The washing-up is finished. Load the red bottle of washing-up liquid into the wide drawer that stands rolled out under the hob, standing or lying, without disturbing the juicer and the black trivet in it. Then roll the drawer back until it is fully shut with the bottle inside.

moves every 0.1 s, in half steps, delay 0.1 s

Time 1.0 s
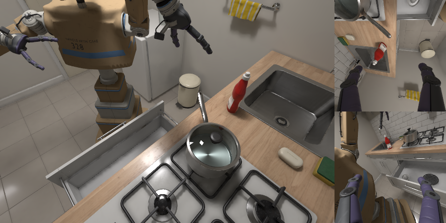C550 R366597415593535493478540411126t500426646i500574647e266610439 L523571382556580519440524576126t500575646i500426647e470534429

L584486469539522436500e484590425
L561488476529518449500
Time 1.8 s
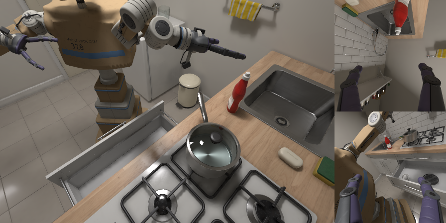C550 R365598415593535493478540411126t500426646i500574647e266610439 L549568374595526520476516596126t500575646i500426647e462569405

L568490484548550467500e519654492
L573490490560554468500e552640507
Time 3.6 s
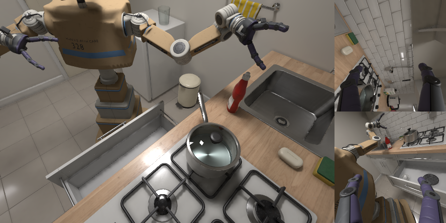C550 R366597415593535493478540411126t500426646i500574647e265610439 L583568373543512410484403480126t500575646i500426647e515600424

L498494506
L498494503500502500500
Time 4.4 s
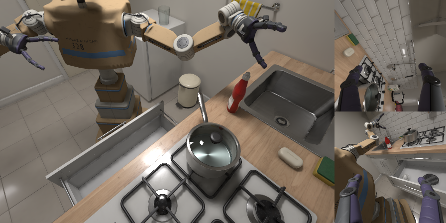C550 R366597415593535493478540411126t500426646i500574647e266610439 L583568374540513409481404478126t500575646i500426647e519596427

L515494524501492498500e515514519
L525492539504488495500e523516533
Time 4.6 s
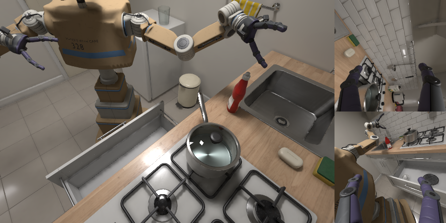C550 R366598415593535493478540411126t500426646i500574647e266610439 L584568375542513410481405477126t500575646i500426647e519597428

L533486553503484492500e531516544
L535476562504482488500e536516558
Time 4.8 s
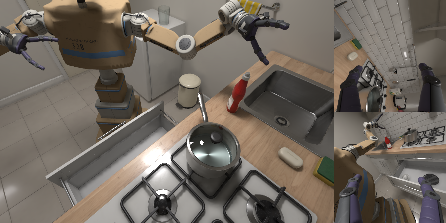C550 R366597415593535493478540411126t500426646i500574647e266610439 L588567379546513412480405475126t500575646i500426647e521598431

L533466568508482483500e541510574
L522458563512484481500e541500584
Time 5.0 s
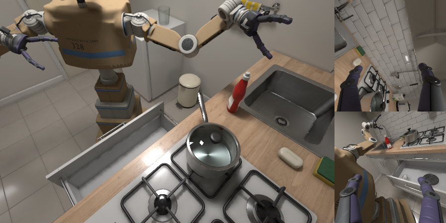C550 R366597415593535493478540411126t500426646i500574647e265610439 L592565386553513416478407472126t500575646i500426647e525600437

L510450553515486477500e543484598
L490446535521492473500e536470601
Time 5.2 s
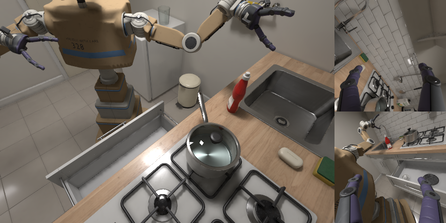C550 R366597415593535493478540411126t500426646i500574647e265610439 L595561392559513420473410466126t500575646i500426647e530599446

L470450512526500472500e528448598
L453466486533504477500e518424592
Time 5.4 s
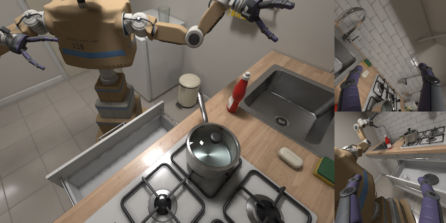C550 R366597415593535493478540411126t500426646i500574647e265610439 L593556395562514423466416458126t500575646i500426647e534596456

L440490467540508480500
L430518454547512485500
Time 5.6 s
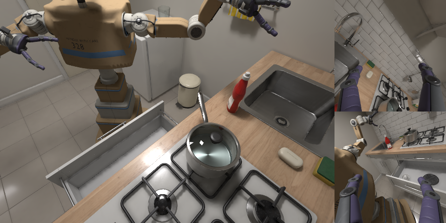C550 R366597415593535493478540411126t500426646i500574647e265611439 L588553392563518424459425448126t500575646i500426647e536589466

L428548452552512492500
L430574459557508498500e466382514
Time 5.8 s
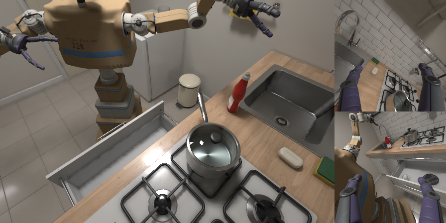C550 R366598415593535493478540411126t500426646i500574647e266610439 L581557387561528426454437438126t500575646i500426647e535578473

L436592471560504503500e455380493
L445600490560498508500e447390477
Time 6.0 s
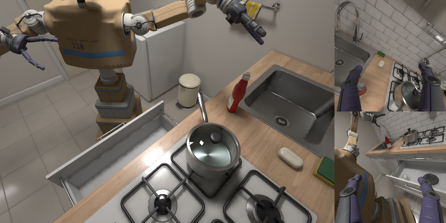C550 R366598415593535493478540411126t500426646i500574647e266610439 L575566383560543433452452427126t500575646i500426647e532566474

L454600507557492508500e444404462
L465592523550488508500e443422453
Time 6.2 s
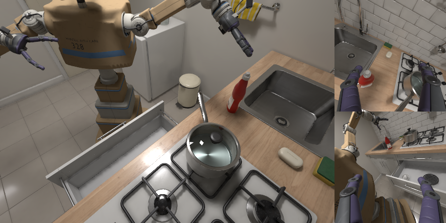C550 R366597415593535493478540411126t500426646i500574647e266610439 L569577382560557444455467417126t500575646i500426647e527555472

L473576532544486506500e443438449
L478560536538484504500e449452448
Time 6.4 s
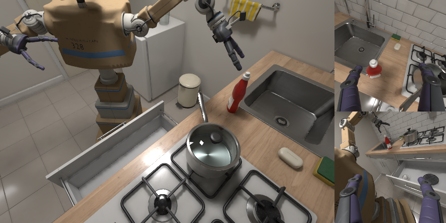C550 R366598415593535493478540411126t500426646i500574647e266610439 L566587385562567458460481410126t500575646i500426647e521546468

L483544532530486503500e457464452
L488530526522488501500e466476462
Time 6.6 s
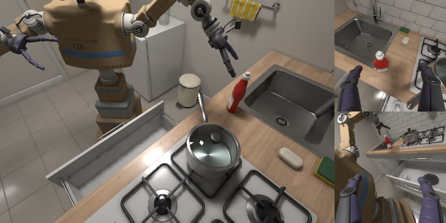C550 R366597415593535493478540411126t500426646i500574647e266610439 L564593388563572470465492407126t500575646i500426647e516541463

L493516520514492501500e478486473
Le489494484
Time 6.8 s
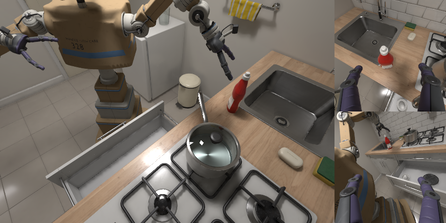C550 R366598415593535493478540411126t500426646i500574647e266610439 L563596391564573478469499405126t500575646i500426647e512539459

hold
hold
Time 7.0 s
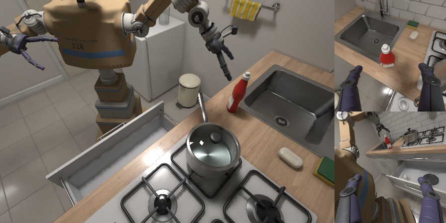C550 R366597415593535493478540411126t500426646i500574647e266610439 L563597392564574480470500405126t500575646i500426647e511538458

L499498502
Lt500498500i500502500
L510518500501494506500t500488500i500512500
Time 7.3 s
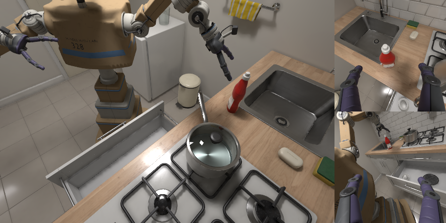C550 R366597415593535493478540411126t500426646i500574647e266610439 L563597391564574480470500405126t500575646i500426647e511538458

L524544498503486512500t500488500
L540572493503480515500t500489500i500511500
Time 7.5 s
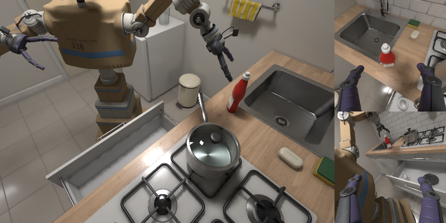C550 R366597415593535493478540411126t500426646i500574647e266610439 L565600391562576482472500404118t500568647i500433647e511538457

L550588491503480515500t500493500i500510500
L555592491501486511500t500494500i500511500
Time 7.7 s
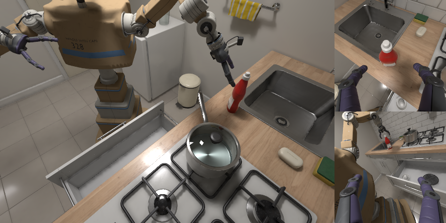C550 R366598415593535493478540411126t500426646i500574647e266610439 L569608390559580488480500402105t500561646i500439647e513542451

L558592494501490508500t500495500i500511500
L545570497t500494500i500511500
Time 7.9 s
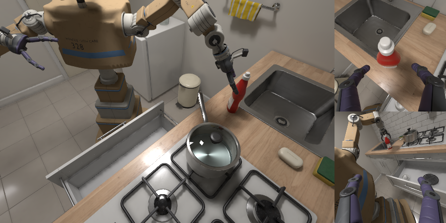C550 R366598415593535493478540411126t500426646i500574647e266610439 L575618389556582492485500401095t500557646i500446647e515548445

L531546499t500493500i500511500
L516522499t500493500i500511500
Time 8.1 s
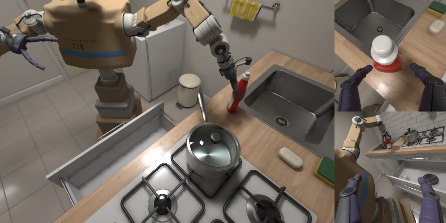C550 R366597415593535493478540411126t500426646i500574647e265610439 L580626389555583493486501401085t500554646i500452647e517553441

Lt500492500i500499500
Lt500492500
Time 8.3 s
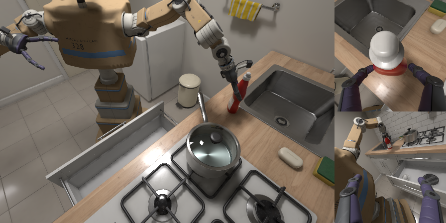C550 R366597415593535493478540411126t500426646i500574647e265610439 L581628389555583493486501401076t500549646i500456647e517555441

Lt500492500
Lt500502500i500501500
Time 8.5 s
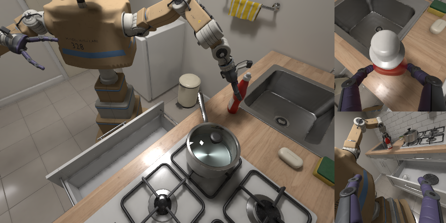C550 R366598415593535493478540411126t500426646i500574647e265610439 L581628388555583492486500401075t500545647i500453647e518556441

Lt500493499i500519498
Lt500483497i500536493
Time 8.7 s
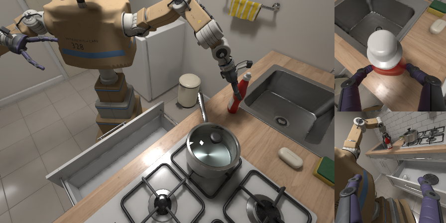C550 R366598415593535493478540411126t500426646i500574647e266610439 L581628388555583492486500401075t500545647i500453647e518556441

Lt500472494i500544487
Li500541488
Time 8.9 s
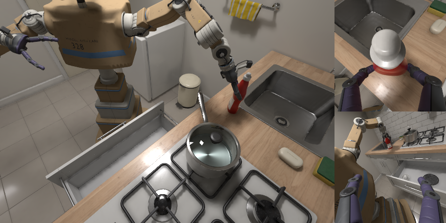C550 R366597415593535493478540411126t500426646i500574647e265610439 L581628388555583492486500401068t500544646i500458646e518556441

Lt500469493i500543487
L498496503
hold
L498490503
L496470505
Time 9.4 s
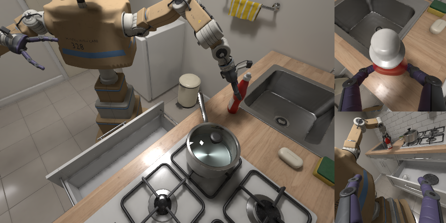C550 R366597415593535493478540411126t500426646i500574647e266610439 L581628388555583492486500401068t500543646i500458646e518556441

L487448510498504499500
L461434528498512499500
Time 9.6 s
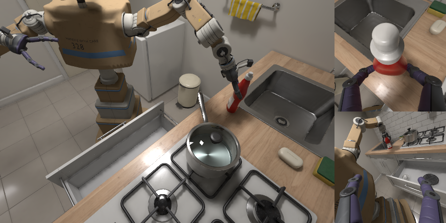C550 R366597415593535493478540411126t500426646i500574647e265610439 L581625389555583492486500401068t500543646i500458646e517555441

L435436548500520500500
L416460564500530500500
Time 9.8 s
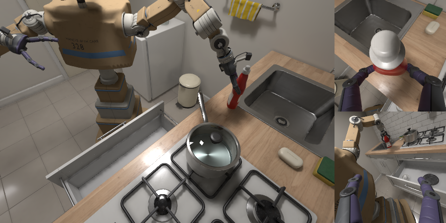C550 R366597414593535493478540411126t500426646i500574647e265610440 L577619392555583489480500402068t500543646i500458646e517550446

L406484569500536500500e517482619
L401498573500540500500e509490620
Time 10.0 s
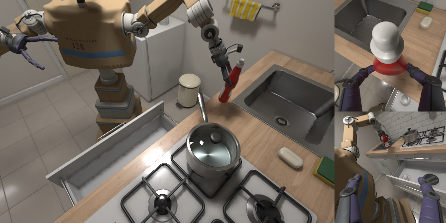C550 R366597415593535493478540411126t500426646i500574647e265610440 L568616398554582482469499405068t500543646i500458646e519546458

L404502570502538501500e501496607
L400512564502538501500e501506594
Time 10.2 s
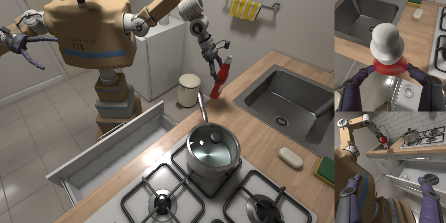C550 R366597415593535493478540411126t500426646i500574647e265611439 L558616405551582474455499410068t500543646i500458646e521545472

L400528552502540501500e503516575
L404550533502540501500
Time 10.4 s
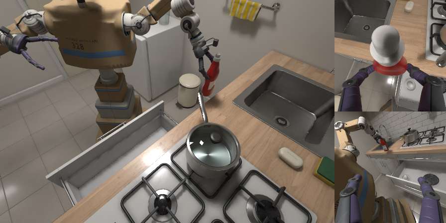C550 R366597415593535493478540411126t500426646i500574647e266610439 L548618411547582467444499417068t500543646i500458646e521546482

L416568511502540501500
L429584488502540501500
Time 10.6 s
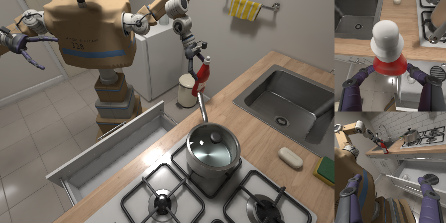C550 R366597415593535493478540411126t500426646i500574647e266610439 L539624413542582461433500426068t500543646i500458646e522549488

L438592472502540501500
L447592464502540501500
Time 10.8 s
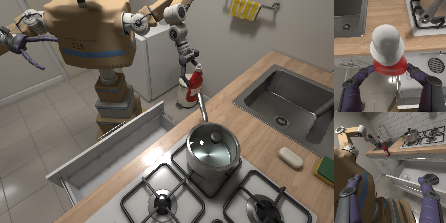C550 R366598415593535493478540411126t500426646i500574647e266610439 L531634411536582456423500437068t500543646i500458646e525554488

L448588460499540502500
L443586456499540502500
